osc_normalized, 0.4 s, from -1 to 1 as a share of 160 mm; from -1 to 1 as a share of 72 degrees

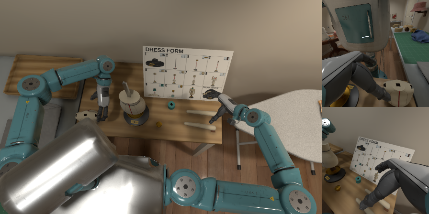R 377 -362 221, -10 56 -82, 98 18 0, 96, tips 15 -12 123, 24 106 124, 6 106 125. L 361 150 172, -27 51 -82, 88 48 0, 96, tips 15 10 123, 24 -104 125, 6 -104 125. Base. Camera 70 -178 1095, 33 3 -95, 7 -100 -1

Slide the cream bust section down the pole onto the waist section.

[0.000, 0.000, 0.000, 0.000, 0.000, 0.000, -1.00, 0.000, 0.000, 0.000, 0.000, 0.000, 0.000, 0.000, 0.000, 0.000, -0.016, 0.050, -0.161, 0.001, 0.000, -0.288, -1.00, 0.000, 0.000, 0.000, 0.000, 0.000, 0.000, 0.000, 0.000, 0.000, 0.000, 0.000, 0.000]
